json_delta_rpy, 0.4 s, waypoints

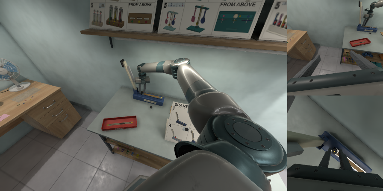R 723 -469 99, 2 1 -100, -41 -91 -2, 32. L 535 385 343, 57 -52 -63, -62 -78 9, 128. Base. Head -36 43. Camera 122 -49 732, 59 -43 -68, -59 -81 0

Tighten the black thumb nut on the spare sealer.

{"right": {"position": {"x": 0.4, "y": 0.8, "z": 0.0}, "rotation": {"roll": -0.4, "pitch": -0.3, "yaw": 19.5}}, "left": {"position": {"x": 0.1, "y": 0.1, "z": 0.0}}}
